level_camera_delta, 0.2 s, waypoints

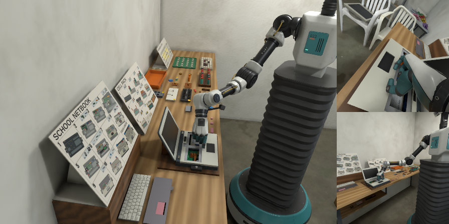R 202 778 1036, 7 100 -2, -14 -1 -99, 18, tips 17 25 107, 17 70 108, 6 45 63, -10 43 56, -22 42 51. Base. Camera 810, 2 50 87, 100 -3 0

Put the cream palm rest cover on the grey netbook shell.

R501500500501499501485t501515494i502485494m500500500r500500500l501500501 B500500500
